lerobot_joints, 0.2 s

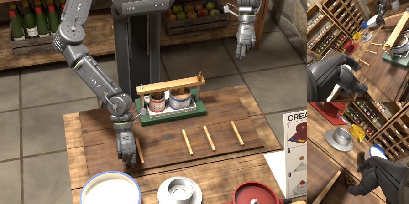R joints 85 25 -116 63 63 -38 61, 684 -175 61, 0 0 -100, 100 -1 0, 27, tips 13 12 105, 13 67 105, 5 36 62, -8 33 55, -18 33 50. L joints 115 89 -113 133 75 -58 29, 424 295 237, 0 0 -100, -94 33 0, 44, tips 12 -11 105, 20 -68 106, 5 -68 105, -8 -34 55, -18 -33 49. Torso joints 683. Base. Camera 1569 -291 1258, -68 15 -72, 22 98 0
{"right_j1.pos": 85.3, "right_j2.pos": 25.4, "right_j3.pos": -116.2, "right_j4.pos": 63.1, "right_j5.pos": 62.9, "right_j6.pos": -37.7, "right_j7.pos": 61.3, "right_grip.pos": 34, "right_thumb_x.pos": 12.6, "right_thumb_y.pos": 11.8, "right_thumb_z.pos": 104.6, "right_index_x.pos": 12.9, "right_index_y.pos": 67.1, "right_index_z.pos": 105.0, "right_middle_x.pos": 5.0, "right_middle_y.pos": 36.5, "right_middle_z.pos": 61.9, "right_ring_x.pos": -8.2, "right_ring_y.pos": 33.5, "right_ring_z.pos": 55.3, "right_little_x.pos": -17.9, "right_little_y.pos": 32.7, "right_little_z.pos": 49.9, "left_j1.pos": 115.1, "left_j2.pos": 89.2, "left_j3.pos": -112.6, "left_j4.pos": 132.7, "left_j5.pos": 75.2, "left_j6.pos": -58.4, "left_j7.pos": 28.6, "left_grip.pos": 54, "left_thumb_x.pos": 12.3, "left_thumb_y.pos": -11.2, "left_thumb_z.pos": 104.7, "left_index_x.pos": 19.5, "left_index_y.pos": -67.7, "left_index_z.pos": 105.6, "left_middle_x.pos": 5.5, "left_middle_y.pos": -67.5, "left_middle_z.pos": 105.4, "left_ring_x.pos": -8.2, "left_ring_y.pos": -33.7, "left_ring_z.pos": 55.5, "left_little_x.pos": -18.2, "left_little_y.pos": -33.4, "left_little_z.pos": 49.4, "t1.pos": 683.0, "forward.pos": 0.0, "left.pos": 0.0, "turn_left.pos": 0.0}

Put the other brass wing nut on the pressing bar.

{"right_j1.pos": 85.3, "right_j2.pos": 25.4, "right_j3.pos": -116.2, "right_j4.pos": 63.3, "right_j5.pos": 62.7, "right_j6.pos": -37.9, "right_j7.pos": 61.6, "right_grip.pos": 34, "right_thumb_x.pos": 12.8, "right_thumb_y.pos": 11.5, "right_thumb_z.pos": 104.1, "right_index_x.pos": 12.8, "right_index_y.pos": 67.6, "right_index_z.pos": 105.0, "right_middle_x.pos": 5.0, "right_middle_y.pos": 36.4, "right_middle_z.pos": 61.2, "right_ring_x.pos": -8.2, "right_ring_y.pos": 33.5, "right_ring_z.pos": 55.4, "right_little_x.pos": -17.4, "right_little_y.pos": 32.7, "right_little_z.pos": 49.2, "left_j1.pos": 115.1, "left_j2.pos": 89.2, "left_j3.pos": -112.6, "left_j4.pos": 132.7, "left_j5.pos": 75.2, "left_j6.pos": -58.4, "left_j7.pos": 28.6, "left_grip.pos": 55, "left_thumb_x.pos": 12.4, "left_thumb_y.pos": -10.6, "left_thumb_z.pos": 104.7, "left_index_x.pos": 19.7, "left_index_y.pos": -68.5, "left_index_z.pos": 105.2, "left_middle_x.pos": 5.4, "left_middle_y.pos": -67.6, "left_middle_z.pos": 105.3, "left_ring_x.pos": -8.2, "left_ring_y.pos": -33.8, "left_ring_z.pos": 55.6, "left_little_x.pos": -18.0, "left_little_y.pos": -33.4, "left_little_z.pos": 49.3, "t1.pos": 683.0, "forward.pos": -0.1, "left.pos": 0.1, "turn_left.pos": 0.0}
